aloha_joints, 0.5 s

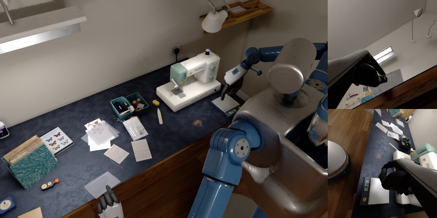R joints 91 76 -104 126 89 -57 -18, 524 -336 167, -10 -23 -97, 41 88 -25, 0, tips 46 111 134, 41 156 172, 8 57 91, -14 53 84, -31 54 77. L joints -36 43 5 77 32 80 19, 429 634 43, 99 -15 -5, -5 0 -100, 0, tips 21 -60 177, 23 -79 179, 9 -64 90, -14 -59 80, -31 -59 72. Torso joints 381. Camera -285 831 1328, 57 -42 -70, -57 -82 3
[-0.637, 0.748, 0.089, 1.341, 0.557, 1.389, 0.336, 0.00, 0.021, -0.060, 0.177, 0.023, -0.079, 0.179, 0.009, -0.064, 0.090, -0.014, -0.059, 0.080, -0.031, -0.059, 0.072, 1.590, 1.332, -1.821, 2.192, 1.546, -0.994, -0.307, 0.00, 0.046, 0.111, 0.134, 0.041, 0.156, 0.172, 0.008, 0.057, 0.091, -0.014, 0.053, 0.084, -0.031, 0.054, 0.077, 0.381]

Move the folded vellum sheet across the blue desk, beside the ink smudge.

[-0.799, 0.714, 0.149, 1.711, 0.592, 1.216, 0.158, 0.00, 0.022, -0.074, 0.173, 0.025, -0.065, 0.175, 0.009, -0.064, 0.089, -0.015, -0.061, 0.079, -0.030, -0.059, 0.073, 1.589, 1.331, -1.821, 2.191, 1.545, -0.993, -0.306, 0.00, 0.047, 0.111, 0.134, 0.041, 0.155, 0.172, 0.008, 0.057, 0.091, -0.014, 0.054, 0.083, -0.031, 0.054, 0.077, 0.381]
